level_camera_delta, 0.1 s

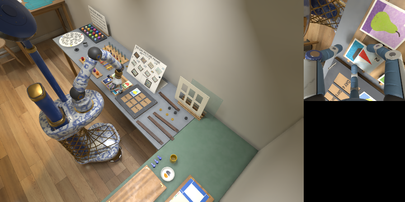R -346 1329 1100, -28 93 -23, 71 36 60, 64, tips 0 -40 146, 35 20 147, -34 20 147. Base. Camera 2186, 0 81 59, 100 0 0

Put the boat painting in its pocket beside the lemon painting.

R500503500500500500490t500502500i497498500m503498499 B500500500
